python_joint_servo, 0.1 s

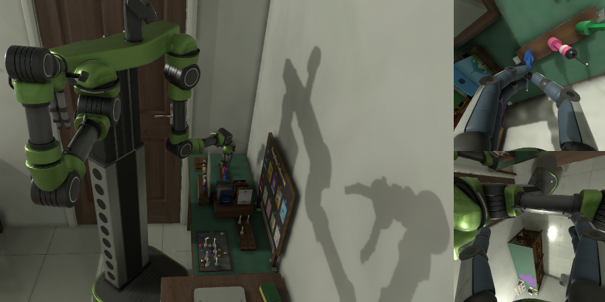R joints 58 78 109 4 108 -3, 188 -404 1668, -23 36 -90, 56 -71 -43, 126, tips 0 -75 146, 12 74 147, -12 74 147. L joints 82 -7 90 -8 -46 -160, 137 608 858, 7 -3 -100, -11 99 -4, 5, tips 0 12 146, 12 -10 146, -12 -9 147. Torso joints 797. Base. Camera 1021 -940 2165, -42 71 -56, 83 55 9
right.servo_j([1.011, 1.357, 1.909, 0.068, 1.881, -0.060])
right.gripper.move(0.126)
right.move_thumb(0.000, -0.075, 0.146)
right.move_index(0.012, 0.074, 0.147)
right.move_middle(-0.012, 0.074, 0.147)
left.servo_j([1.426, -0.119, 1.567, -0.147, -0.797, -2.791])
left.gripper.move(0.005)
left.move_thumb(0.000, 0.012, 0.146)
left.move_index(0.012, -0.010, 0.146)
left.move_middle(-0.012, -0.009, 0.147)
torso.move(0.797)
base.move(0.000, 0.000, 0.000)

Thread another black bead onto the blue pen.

left.servo_j([1.429, -0.102, 1.471, -0.158, -0.717, -2.778])
left.gripper.move(0.000)
left.move_thumb(0.000, 0.010, 0.144)
left.move_index(0.012, -0.009, 0.146)
left.move_middle(-0.012, -0.007, 0.146)
